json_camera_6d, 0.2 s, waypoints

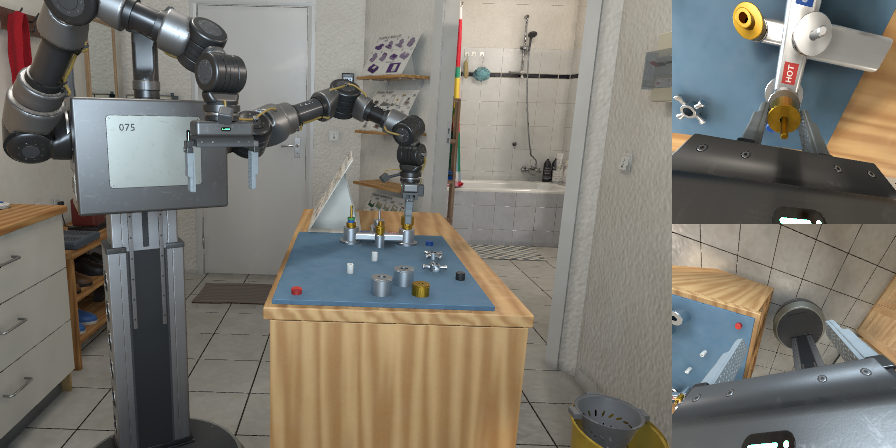R -221 -78 1037, -3 98 21, -87 8 -49, 110. L 230 -16 1708, -3 98 21, 7 -20 98, 40. Base. Camera 1292, 3 -98 -21
{"right": {"position": [-0.221, -0.078, 1.037], "rotation": [0.493, 0.196, -0.848, -0.870, 0.081, -0.487], "gripper": 0.110}, "left": {"position": [0.230, -0.016, 1.708], "rotation": [-0.997, -0.046, 0.059, 0.067, -0.204, 0.977], "gripper": 0.040}, "base": [0.000, 0.000, 0.000]}

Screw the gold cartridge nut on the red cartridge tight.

{"right": {"position": [-0.221, -0.078, 1.037], "rotation": [0.493, 0.196, -0.848, -0.870, 0.081, -0.487], "gripper": 0.110}, "left": {"position": [0.231, -0.016, 1.708], "rotation": [-0.810, -0.148, 0.568, 0.586, -0.148, 0.797], "gripper": 0.031}, "base": [0.000, 0.000, 0.000]}
